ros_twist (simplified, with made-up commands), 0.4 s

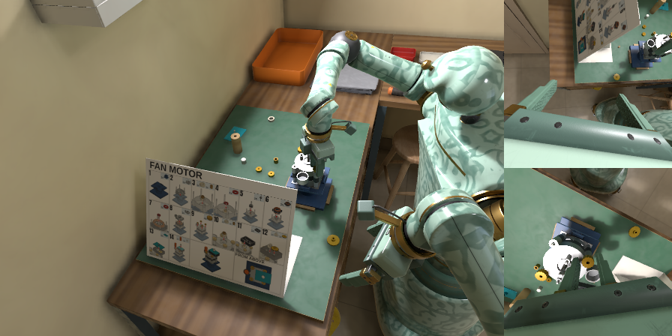R 471 -17 994, 0 0 -100, -38 93 0, 30. L 401 340 1135, 43 -26 -86, -50 -87 1, 110. Base. Camera 506 686 1728, 15 -68 -72, -99 -10 -11

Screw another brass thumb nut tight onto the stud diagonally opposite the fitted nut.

right_twist: {linear: {x: -0.001, y: 0.000, z: -0.001}, angular: {x: 0.00, y: 0.00, z: -0.98}}
right_gripper: {position: 0.000}
left_twist: {linear: {x: 0.000, y: 0.000, z: 0.000}, angular: {x: 0.00, y: 0.00, z: 0.00}}
left_gripper: {position: 0.110}
cmd_vel: {linear: {x: 0.000, y: 0.000}, angular: {z: 0.000}}
